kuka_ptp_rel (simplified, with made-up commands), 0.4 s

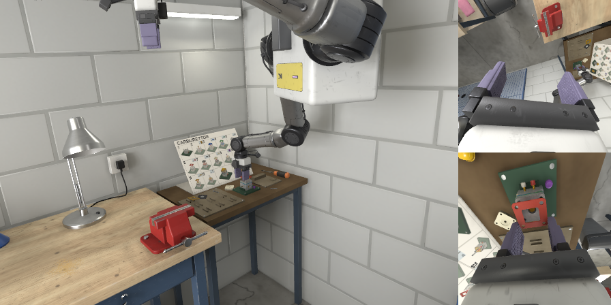R joints -22 18 47 80 29 -78 101, 124 -616 73, 0 0 -100, -50 86 0, 45. L joints 112 13 -86 94 113 -97 84, 448 -30 691, 0 0 -100, 0 -100 0, 94. Torso joints 674. Base. Camera 385 841 618, -13 -95 -27, -99 16 -6

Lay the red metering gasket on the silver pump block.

R: PTP_REL {A1 0.68, A2 0.17, A3 -0.46, A4 -2.13, A5 -0.32, A6 0.77, A7 -0.42}
R: GRIP(39.2)
L: PTP_REL {A1 -0.01, A2 0.01, A3 0.00, A4 0.05, A5 0.01, A6 0.01, A7 0.03}
